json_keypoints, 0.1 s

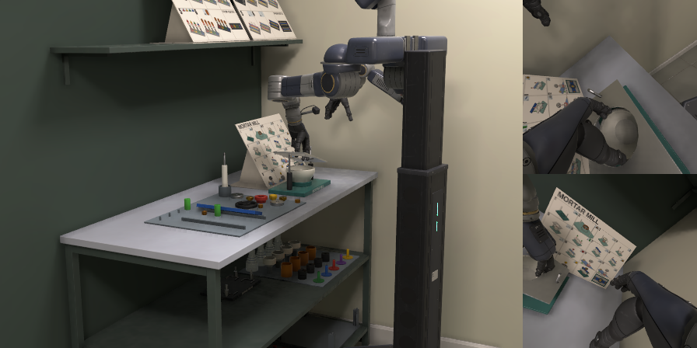R 456 -397 276, 0 0 -100, 100 -1 0, 96, tips 15 -12 123, 21 106 124, 4 106 125, -13 107 122, -28 104 102. L 496 -169 141, -10 29 -95, -18 93 31, 76, tips 15 -5 127, 24 -98 127, 7 -94 127, -10 -41 66, -21 -39 60. Base. Camera -1112 2171 644, 60 -77 -20, -79 -61 -1
{"right": {"points": [456.0, -396.5, 395.8, 398.4, -396.3, 275.6, 514.4, -397.2, 276.0], "thumb": [14.9, -12.0, 123.1], "index": [21.1, 105.7, 124.2], "middle": [4.0, 106.3, 125.3], "ring": [-12.5, 106.7, 121.6], "little": [-28.1, 104.4, 102.2]}, "left": {"points": [507.5, -204.1, 255.4, 486.9, -123.8, 156.2, 504.1, -213.7, 126.6], "thumb": [15.1, -4.8, 126.6], "index": [23.7, -97.8, 126.7], "middle": [6.5, -94.2, 126.9], "ring": [-9.6, -40.5, 66.2], "little": [-21.2, -38.8, 59.8]}, "base": [0.0, 0.0, 0.000]}

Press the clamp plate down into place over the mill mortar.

{"right": {"points": [456.5, -397.2, 395.4, 398.8, -396.9, 275.2, 514.8, -397.8, 275.5]}, "left": {"points": [507.1, -204.1, 254.5, 484.9, -114.5, 158.5, 505.2, -222.9, 122.6], "thumb": [15.1, 20.4, 119.6], "index": [23.7, -110.2, 122.2], "middle": [6.5, -122.0, 121.3], "ring": [-9.7, -40.8, 66.4], "little": [-20.9, -38.7, 60.2]}, "base": [-0.1, 0.0, 0.000]}
